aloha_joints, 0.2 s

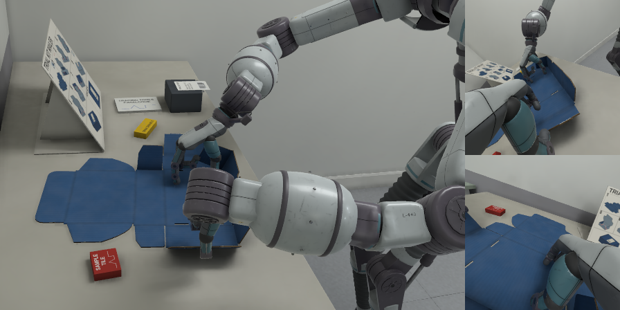R joints 73 29 -81 101 25 -65 82, 696 67 23, 0 23 -97, 100 1 0, 48, tips 21 11 153, 21 105 155, 8 54 93. L joints 53 43 -26 76 90 -87 -78, 702 350 53, 1 -9 -100, -5 99 -9, 30, tips 25 -23 133, 24 -92 135, 8 -54 93. Torso joints 509. Base. Camera 820 1203 772, -16 -85 -50, -99 13 10
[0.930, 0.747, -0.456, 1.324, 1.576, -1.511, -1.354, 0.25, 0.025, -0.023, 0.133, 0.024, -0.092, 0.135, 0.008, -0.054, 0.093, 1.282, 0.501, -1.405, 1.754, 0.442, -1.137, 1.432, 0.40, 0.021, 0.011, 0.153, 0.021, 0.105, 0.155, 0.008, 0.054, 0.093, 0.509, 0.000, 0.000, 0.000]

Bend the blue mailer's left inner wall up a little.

[0.949, 0.724, -0.465, 1.342, 1.572, -1.513, -1.315, 0.22, 0.024, -0.027, 0.131, 0.025, -0.091, 0.135, 0.008, -0.054, 0.093, 1.271, 0.490, -1.412, 1.713, 0.454, -1.109, 1.421, 0.41, 0.021, 0.013, 0.154, 0.022, 0.111, 0.155, 0.008, 0.054, 0.093, 0.507, 0.000, 0.000, -0.001]
